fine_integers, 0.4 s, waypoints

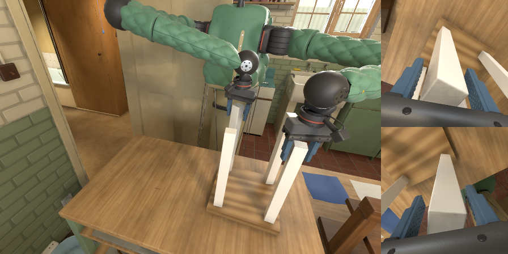R 544 156 343, -1 1 -100, -15 -99 0, 60. L 724 373 344, 0 0 -100, 38 -92 0, 60. Camera 1242 252 700, -78 -34 -53, -41 91 3
54371,15611,34335,-31279,2348,93,5985,72380,37279,34399,30788,6120,-4,5985

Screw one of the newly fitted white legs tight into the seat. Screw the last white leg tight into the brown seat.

54221,15605,34353,-29297,-11273,63,5985,72259,37329,34399,25208,18688,-20,5985
